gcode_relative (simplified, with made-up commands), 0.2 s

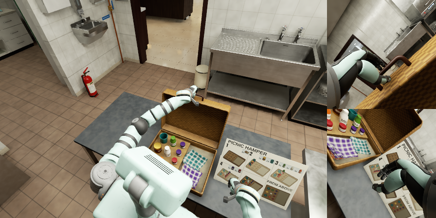R 347 -250 1011, 0 0 -100, 94 34 0, 22, tips 13 22 104, 18 56 105, 3 57 105. L 754 111 1216, 50 0 -87, -87 0 -50, 27, tips 13 -19 105, 18 -59 105, 3 -59 105. Base. Camera -100 -138 1944, 62 36 -70, 46 -89 -5

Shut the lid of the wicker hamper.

T1 G91 G1 X0.0 Y0.0 Z0.0 A0.0 B0.0 C0.0 S22.9
T2 G91 G1 X1.5 Y0.1 Z-2.6 A0.0 B0.0 C0.0 S27.1
